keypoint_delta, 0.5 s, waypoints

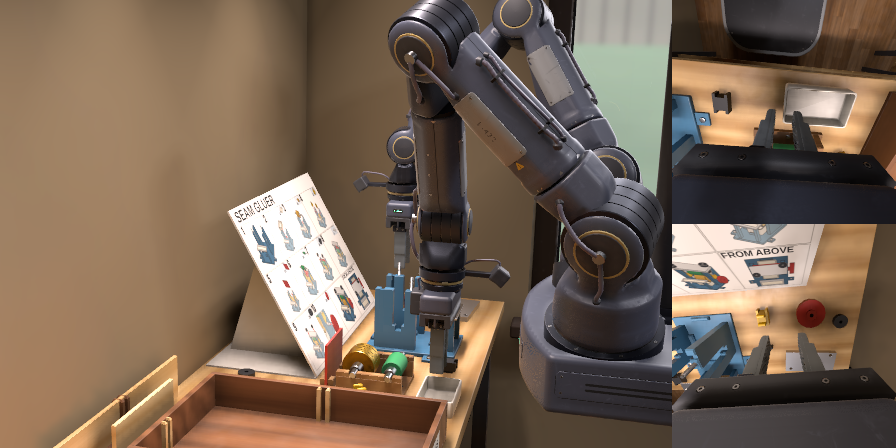R 136 440 1721, 0 100 0, 26 0 97, 36. L 166 503 1330, 0 100 0, -26 0 -96, 22. Base. Camera 552, 0 21 98, 100 -2 0

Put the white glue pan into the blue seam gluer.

R500500500 L499525500500499499501499499 B500500500
